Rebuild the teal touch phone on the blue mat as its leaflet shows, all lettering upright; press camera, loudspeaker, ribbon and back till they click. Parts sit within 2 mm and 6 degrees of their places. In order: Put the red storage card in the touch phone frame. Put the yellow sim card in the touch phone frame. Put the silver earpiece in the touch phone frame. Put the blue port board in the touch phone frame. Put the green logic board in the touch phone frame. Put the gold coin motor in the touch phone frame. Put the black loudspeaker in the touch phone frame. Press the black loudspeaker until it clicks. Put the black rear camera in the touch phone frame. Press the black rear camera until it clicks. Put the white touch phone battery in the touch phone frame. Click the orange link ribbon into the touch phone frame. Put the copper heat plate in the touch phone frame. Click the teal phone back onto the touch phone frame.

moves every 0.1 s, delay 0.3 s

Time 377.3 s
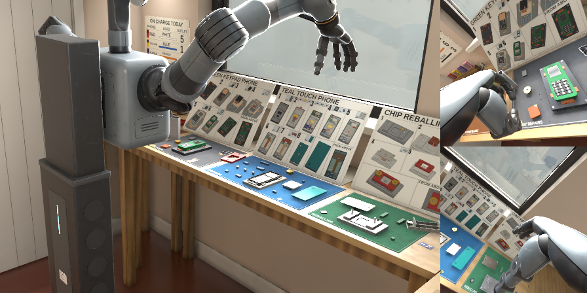C518 R579557599500600500575500567096t517487622i529606623m506607625r482607621e500527519 L444642741500600501455500411006t517470608i525438609m506456575r487460566e356548709

L486522508500499500500
L494510503
hold
hold
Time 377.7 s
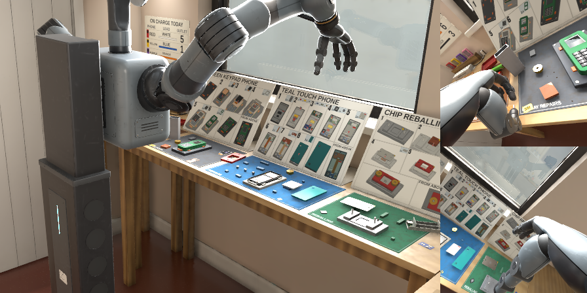C518 R579557600500600500575500567096t517487622i529606623m506607625r482607621e500527519 L432657749500600500457500410006t517470608i525438609m506456575r487460566e355550709

hold
L503503500
L506507499
L509511498
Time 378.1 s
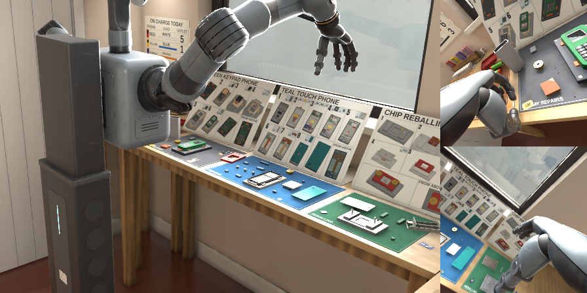C518 R579557600500600500575500567096t517487622i529606623m506607625r482607621e500527519 L431659749500600500457500410006t517470608i525438609m506456575r487460566e354552709

L509514497
L505512498
L502508499
hold
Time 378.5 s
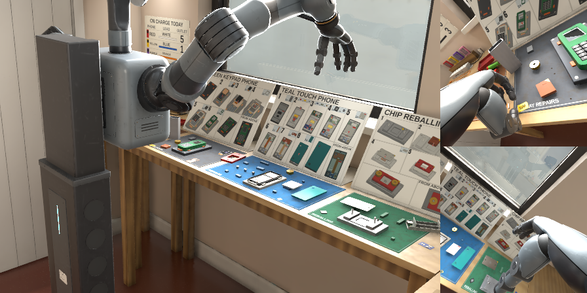C518 R579557600500600500575500567096t517487622i529606623m506607625r482607621e500527519 L434662748500600500457500410006t517470608i525438609m506456575r487460566e354557710

L500501500
hold
hold
hold
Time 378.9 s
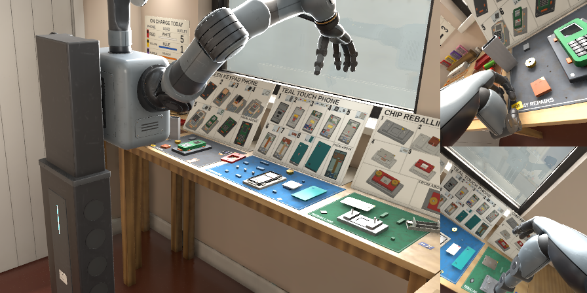C518 R579557600500600500575500567096t517487622i529606623m506607625r482607621e500527519 L435665748500600500457500410006t517470608i525438609m506456575r487460566e354563711

L500500499
L500501498
hold
L500502500
L500502500
L500502500
hold
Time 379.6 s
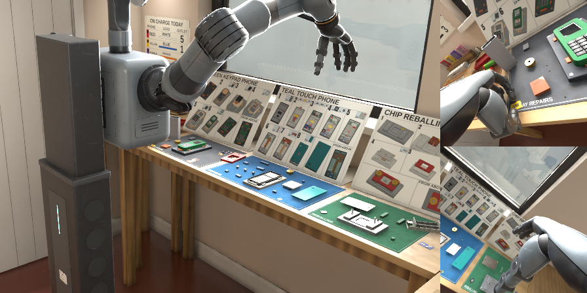C518 R579557600500600500575500567096t517487622i529606623m506607625r482607621e500527519 L435666747500600500457500410006t517470608i525438609m506456575r487460566e354563711

hold
hold
hold
hold
hold
